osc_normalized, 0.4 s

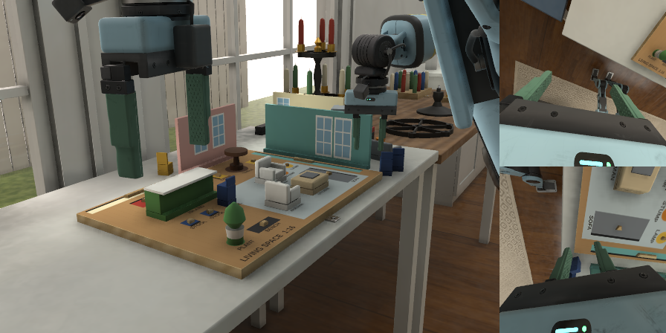R 329 -343 95, 0 1 -100, 99 16 1, 42. L 385 376 269, 0 1 -100, 0 -100 -1, 110. Base. Camera 119 770 393, 40 -87 -30, -91 -41 -3

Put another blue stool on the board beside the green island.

[-0.145, -0.431, -0.053, 0.005, 0.002, 0.105, 0.23, 0.000, 0.000, 0.000, 0.000, 0.000, 0.000, -1.00, 0.000, 0.000, 0.000]
